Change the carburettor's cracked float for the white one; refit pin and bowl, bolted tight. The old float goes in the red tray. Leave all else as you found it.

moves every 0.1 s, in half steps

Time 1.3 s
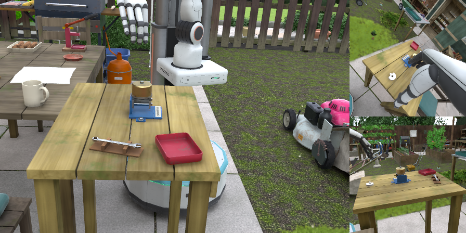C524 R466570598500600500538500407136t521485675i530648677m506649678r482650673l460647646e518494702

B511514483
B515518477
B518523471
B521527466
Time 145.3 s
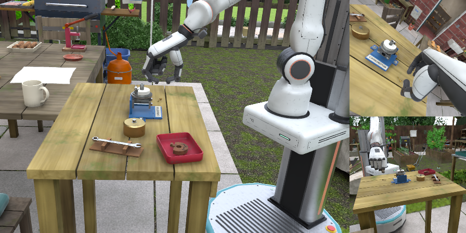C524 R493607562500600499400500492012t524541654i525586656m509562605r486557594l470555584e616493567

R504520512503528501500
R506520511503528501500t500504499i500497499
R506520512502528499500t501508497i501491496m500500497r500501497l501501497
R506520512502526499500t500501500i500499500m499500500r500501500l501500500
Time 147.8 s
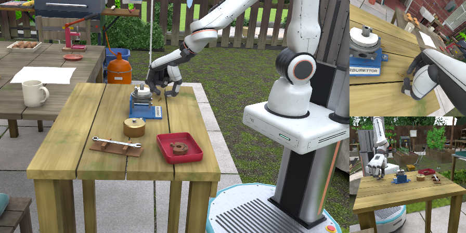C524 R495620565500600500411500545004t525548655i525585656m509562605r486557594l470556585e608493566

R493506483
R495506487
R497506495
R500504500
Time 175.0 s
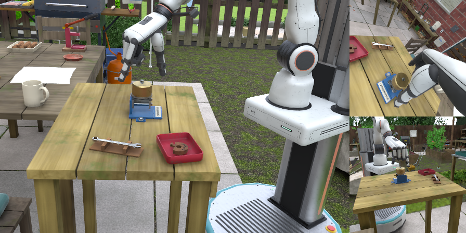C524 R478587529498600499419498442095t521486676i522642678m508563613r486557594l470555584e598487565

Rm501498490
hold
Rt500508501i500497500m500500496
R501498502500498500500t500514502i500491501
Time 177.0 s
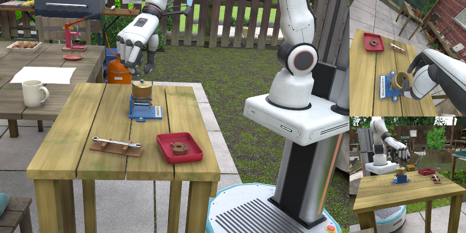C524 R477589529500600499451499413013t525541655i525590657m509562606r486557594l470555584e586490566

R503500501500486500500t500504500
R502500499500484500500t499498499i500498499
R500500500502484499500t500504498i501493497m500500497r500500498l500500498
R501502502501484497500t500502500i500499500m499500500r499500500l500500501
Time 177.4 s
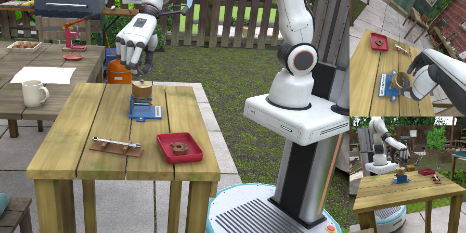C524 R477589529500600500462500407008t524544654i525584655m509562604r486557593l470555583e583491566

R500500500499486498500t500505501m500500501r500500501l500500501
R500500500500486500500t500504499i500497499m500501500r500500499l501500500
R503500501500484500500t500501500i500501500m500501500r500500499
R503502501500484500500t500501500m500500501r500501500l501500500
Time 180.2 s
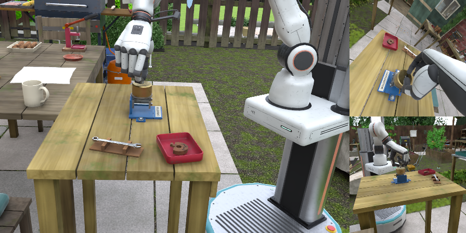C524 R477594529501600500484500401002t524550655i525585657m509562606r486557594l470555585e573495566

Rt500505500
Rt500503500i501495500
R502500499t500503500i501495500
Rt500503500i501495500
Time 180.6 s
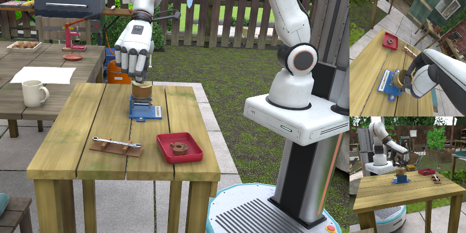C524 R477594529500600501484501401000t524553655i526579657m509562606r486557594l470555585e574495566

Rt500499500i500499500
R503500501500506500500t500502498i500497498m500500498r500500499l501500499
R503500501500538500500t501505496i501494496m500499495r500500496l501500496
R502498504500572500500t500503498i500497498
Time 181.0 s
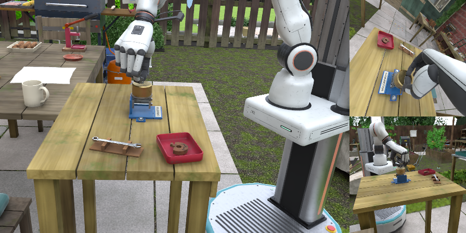C524 R477595529501600501465501406000t524553654i526578656m509561602r486557591l470556582e577493566

R504498503499576503500t501503499m500500495r500500496l501500496
R504498503499566503500t501504499m500500496r500501496l500501497
R504498503501562502500t502505498i501496498m500500496r500501496l500501497
R504498503501556502500t501506498i501495498m500500496r500501497l500501497
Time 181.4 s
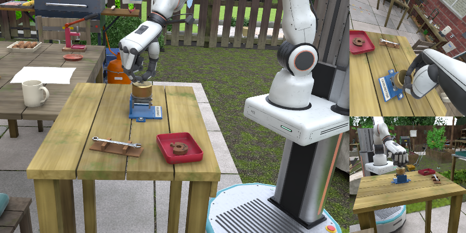C524 R477594529501600500424501435000t524553654i526578656m509561597r486557587l470557578e590488565

R503498501501546502500r500501497l500501497
R503498501503536501500t501506497i501493497m500501497r499501497l500501497
R503498501503534501500t501507497m500501497r499501497
R503500501501534502500t501508497i501492496m500501497r499501497l500501498
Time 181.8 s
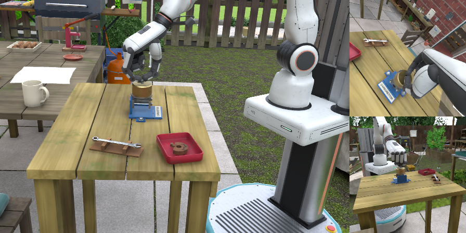C524 R477594530501600500409501459000t524554654i526578657m509562593r486558583l469558575e596487564

R503500501501536502500m500501497l500501498
R503500501503534501500m500501497r500502498l500501498
R503500501503534501500
R503500501500532500500
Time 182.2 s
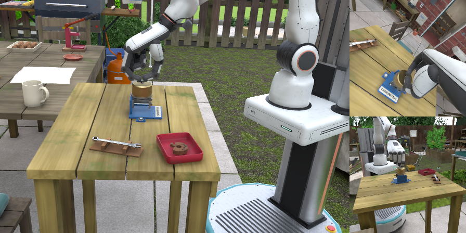C524 R477594529500600500401500485000t524554655i526579657m509563590r486560581l469559573e599486563

R503500501500532500500t502508496m500501499r500501498
R503500501502534499500
R503500501503536501500
R503500501503542501500
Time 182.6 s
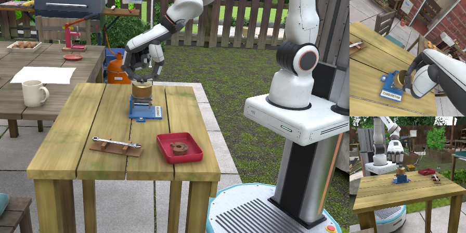C524 R478594530500600500401500511000t524554655i526579657m509564589r486561579l469559572e600486562

R503500501500552500500
R503500501500560500500
R502500499502570499500
R504500498502582499500
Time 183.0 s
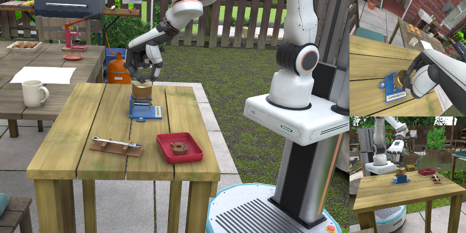C524 R478594530500600499418500557000t524554655i526578657m509564589r486561579l469559572e595488558

R504500498502592499500
R504500498501594497500
R504500498501596497500
R502500499501598497500
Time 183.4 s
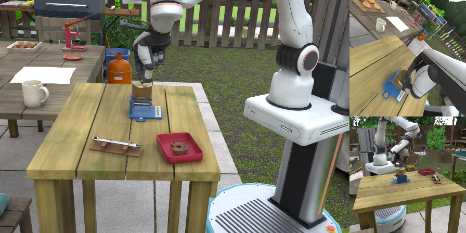C524 R478594529499600500467500595000t524554655i526578657m509564589r486561579l469559572e579495547

R501500497500598496500
R501502497498600496500
R501502497499600498500
R502502499499598498500
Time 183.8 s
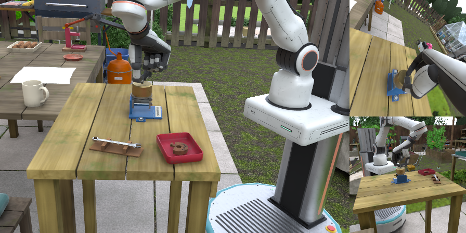C524 R478594529499600502550499587000t524554655i526578657m509564589r486561579l469559572e561508540

R501502497496586497500
R500502500496546497500
hold
hold
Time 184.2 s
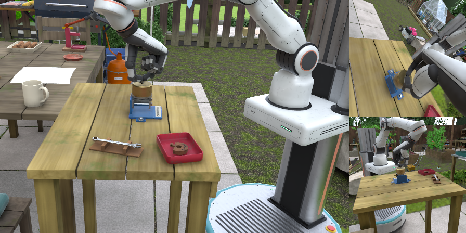C524 R478594528500600501573499568000t524554655i526578657m509564589r486561579l469559572e552516541

Rt501507497i501493497
Rt501503499i501497499
Rt500499500i500501500
hold
Rt500498500i499502500
Rt500497500i499503500
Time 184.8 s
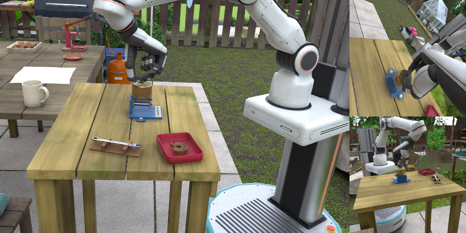C524 R478594529500600501573499569000t524552655i526580657m509564589r486561579l469559572e552516541

Rt500495500i499504500
Rt500497500i499504500m500499502r500499502l500499502
Rt500499500i500503500m500499508r500496505l500500504
Rm500499508r500497508l501498504
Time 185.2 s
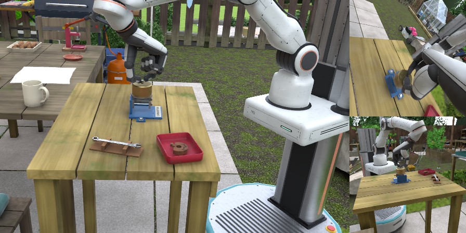C524 R478594529500600501573499569004t524548655i525584657m509563592r486559582l468558574e552516541

R503498501500498500500m500500509r500499505l502498508
R504498503500464500500m500500504r500500503l501498506
R502498504500422500500m499500503r500500503l500500504
R504496503500402500500m499500503l500500503
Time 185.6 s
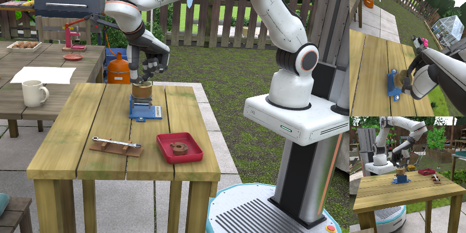C524 R478595529501600500542499591003t524549655i526585657m509563600r486557589l469556582e557511540

R502496504501398502500r500500503
R501496502499398503500m500500503r500500503
R501494502499400503500m500500503r500500503l501499501
R499494503501400502500r500500503
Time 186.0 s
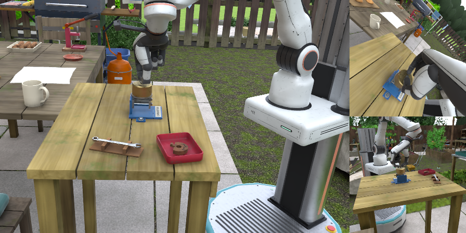C524 R478595529501600500467500594003t524549655i526585657m509562604r486557592l470556584e576497546

R499496503501402502500m500499502
R499498503499404503500
R502496504497404504500
R501496502496406502500
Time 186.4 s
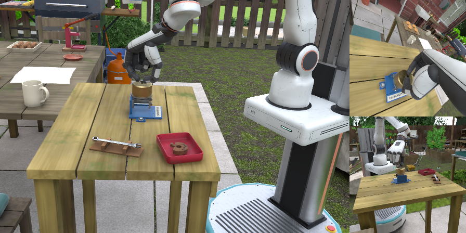C524 R478595529501600501416501555003t524549655i526585657m509561605r486557594l470555584e592488556

R501496502499424503500
R499496503499446503500
R499496503496458502500
R499496503496464502500
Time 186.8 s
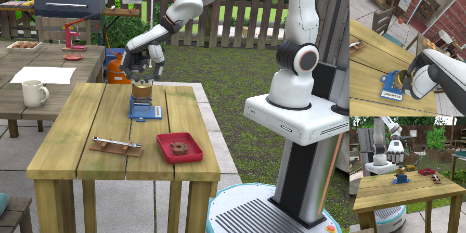C524 R477594529501600501400501508003t524549655i526585657m509561605r486557594l470555584e599487561

R501498502498464501500
R500498500498462501500
R499498503498464501500
R499498503498466501500
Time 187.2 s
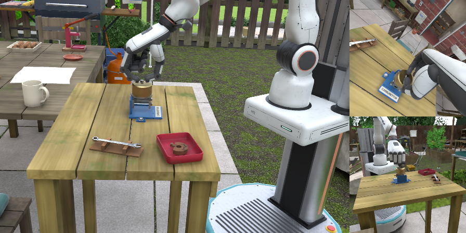C524 R478595529501600501401501484003t524549655i526585657m509561605r486557594l470555584e599486563

R498498501498466501500
R498498501498466501500
R498498501498466501500
R500498500497466499500
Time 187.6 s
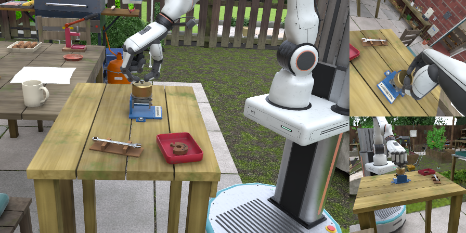C524 R477595529500600501410500456003t524549655i526585657m509561605r486557594l470555584e597487564

R501498502497462499500
R500498500498456501500
R500498500498452501500
R497498499497450499500
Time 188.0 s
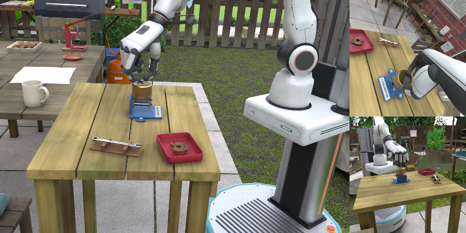C524 R477594529499600501430500428003t524549655i526585657m509561605r486557594l470555584e592488565

R499498498499446498500
R500500500499436498500
R502500499499424498500
R502500499498414496500
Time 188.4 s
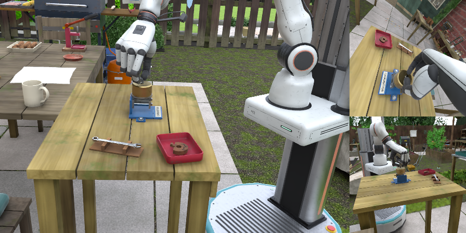C524 R477594529498600501475501403003t524549655i526585657m509561605r486557594l470555584e579492566

R502500499500404496500
R500502500500416496500
R502502499500458496500
hold
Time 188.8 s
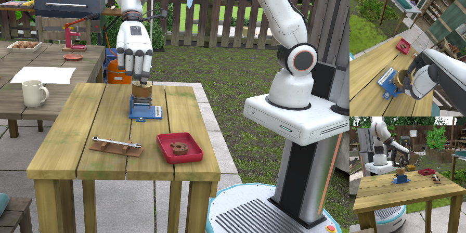C524 R477595528499600500523501403003t524549655i526585657m509561605r486557594l470555584e564501564

hold
R501498502499500498500
hold
hold
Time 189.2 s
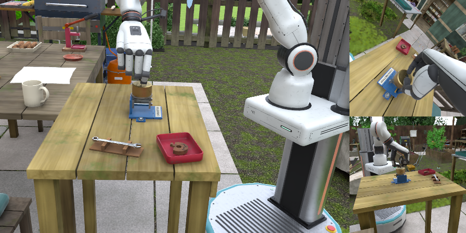C524 R477595528500600500523500403003t524549655i526585657m509561605r486557594l470555584e563502565

Rt500504500i500495500
Rt500505500
Ri500494500
Rt500504500i500494500
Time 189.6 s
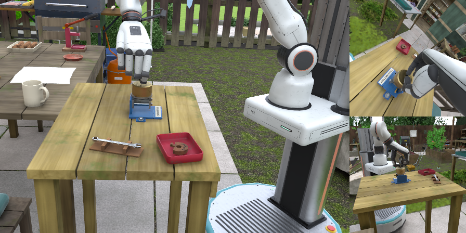C524 R477595528500600500523500403000t524553655i526580657m509561605r486557594l470555584e563502565

Rt500498500i501494500
Rt500500499i500498498
Rt501502498i501497497m500501499r500500498l500501499
Ri501497497m500500496r500500496l501501497
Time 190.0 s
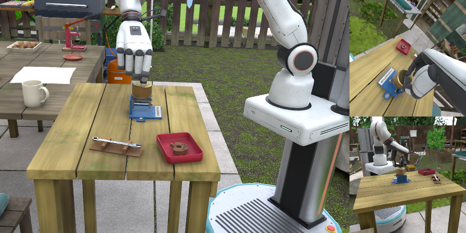C524 R477595528500600500523500403000t524553654i526578657m509562604r486557593l470556584e563502565

Rt501504499m500500495r500500496l501501496
Ri500496498m500500495r500500496
R503498501500516500500t500504499i500495498m500500495r500500496l500500497
R504498503500554500500t501504498m500500496r500500496l500501497
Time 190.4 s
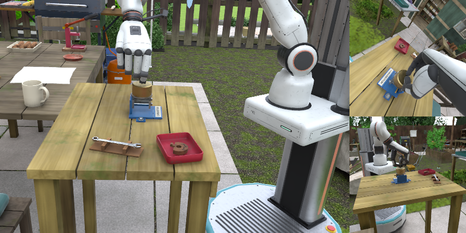C524 R477595528501600500518500402000t524553654i526578657m509562598r486557588l470556580e564501565

R502498504501584502500t501505497i501494497m500500496r500501496l500501497
R502500504501592502500t501506497m500500496r500501496l501501497
R503498505499588503500m500500496r500501496l500501497
R505498504499580503500m500500496r499501496l500501497
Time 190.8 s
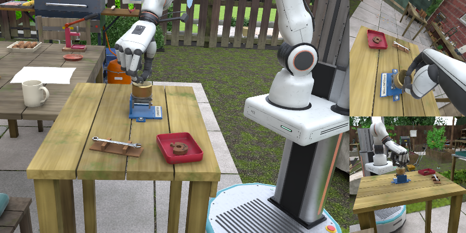C524 R477595529502600500448501414000t524553654i526578657m509562593r486558583l470558575e581491565

R504498503500562504500
R504498503502554504500m500502498r499502498l500501498
R504498503501550502500
R504500503501548502500
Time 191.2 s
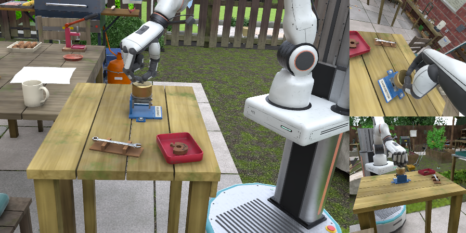C524 R477595529501600500418501442000t524553654i526578657m509564590r485560580l469559573e592488565

R504500500501542502500m500501499r500502499
R504498500503536501500
R504498500503534501500
R503500501501532502500
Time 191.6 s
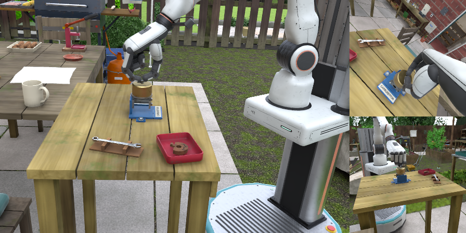C524 R477594530500600500406500467000t524553654i526578657m509564589r486561580l469559573e598487564

R503500501501532502500
R503498501502534499500
R503500501502536499500
R504500500501536502500
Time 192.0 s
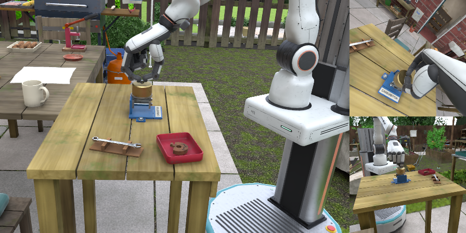C524 R477595530500600500400500493000t524553654i526578657m509564589r486561580l469559573e599486563

R504498500501536502500
R503498501502538499500
R502500499502538499500
R502500499502538499500
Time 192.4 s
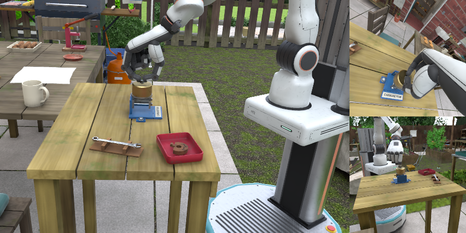C524 R478594530500600499402500521000t524554654i526578657m509564589r486561580l469559573e599487561

R503500501502556499500
R504500500502578499500
R504500498503590501500
R504500498502594499500
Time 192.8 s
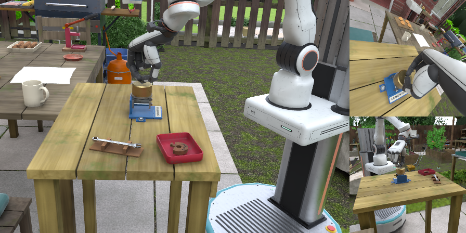C524 R478594530499600499431500573000t524553654i526578657m509564589r486561580l469559573e591489555

R504500498502594499500
R503500496501596497500
R503500496501600497500
R501500497501602497500
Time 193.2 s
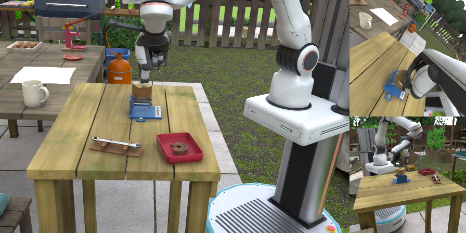C524 R478594529499600500498500600000t524553654i526578657m509564589r486561580l469559573e574498545

R501500497501604497500
R501502497498606496500
R501502497496606497500
R501502497497572499500
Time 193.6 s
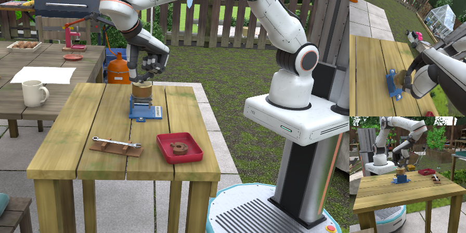C524 R478594529499600501568500573000t524553654i526578657m509564589r486561580l469559573e555513541

R500502500499528498500
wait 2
Rt500505498i501495498
Rt500502499i500498499
Rt500499500i500501500
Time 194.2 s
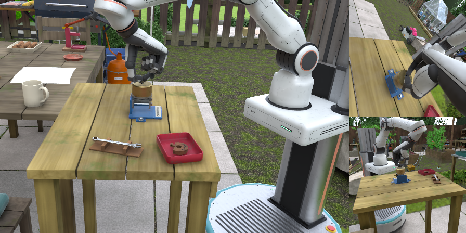C524 R478594528500600501572500569000t524553654i526578657m509564589r486561580l469559573e552516541

hold
Rt500498500i500502500
Rt500497500i499503500
Rt500496500i499504500
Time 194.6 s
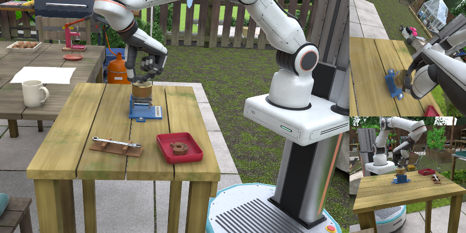C524 R478595529500600501572500569000t524551654i526580657m509564589r486561580l469559573e552516541

R503498501t500498500i499504500m500499505r500498503l501498503
Rm500498510r500496505l501497504
Ri500501500m500497511r500497509l501496506
Rm500498506r500499508l501499507
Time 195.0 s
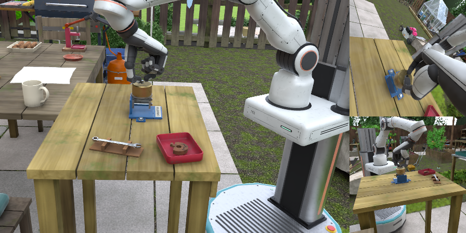C524 R478595528500600501572500569002t524549654i525584657m509562598r486558585l469556577e552516541

R503498501500470500500m500499505r500500506l501500505
R502498504500426500500l500501504
R504496503500400500500m500500503r500500503l500500503
R502496504500394500500m499501503
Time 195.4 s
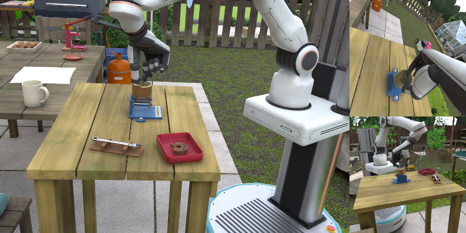C524 R478595529501600500534500594002t524549654i525584657m509561603r486558592l469556583e561507541

R502496504501396502500r500499502
R502496504499400503500
R501496502499398503500m500501501
R499496503499402503500
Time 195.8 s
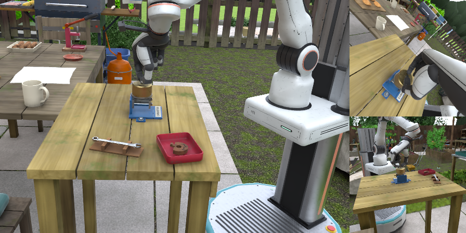C524 R478595529501600500459500591002t524549654i525585657m509561605r486557594l469556584e580494548

R499496503499402503500
R501496502499406503500
R501496502499406503500
R501496502499422503500
